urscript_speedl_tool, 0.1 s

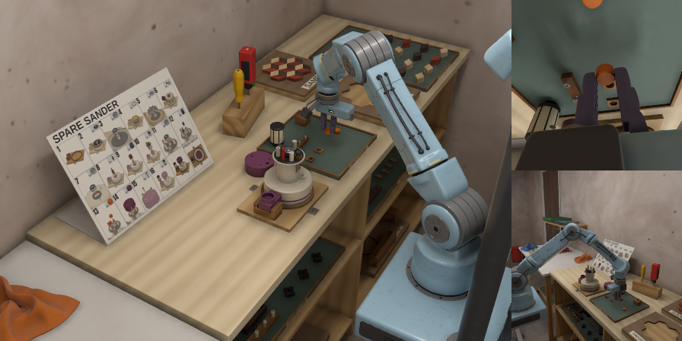R 194 1065 1653, -1 100 0, 84 1 -54, 18. Base. Camera 1948, -1 60 80, 100 1 0

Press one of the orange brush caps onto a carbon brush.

speedl(in_tool([-0.151, -0.003, -0.158, 0.00, 0.00, 0.00]), a=5)
rq_move(255)
set_base([0.000, 0.000, 0.00])
